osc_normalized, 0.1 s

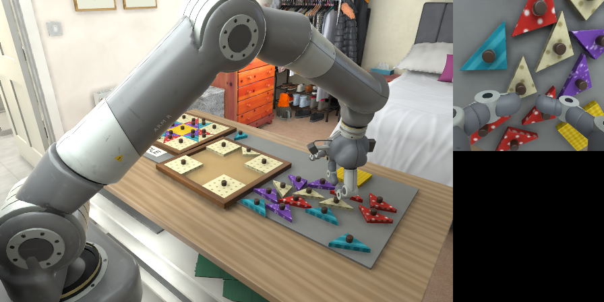R 693 -205 64, 12 12 -99, 69 70 16, 16, tips 0 -21 158, 30 125 157, 0 18 160, -30 125 157. Base. Camera -46 -461 533, 67 59 -44, 66 -75 -1

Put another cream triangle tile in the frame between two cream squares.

[-0.002, -0.003, -0.005, 0.000, 0.000, 0.000, 0.80, 0.000, 0.000, 0.000, 0.000, 0.000, 0.000, 0.000, 0.000, 0.000, 0.000, 0.000, 0.000, 0.000, 0.000, 0.000]
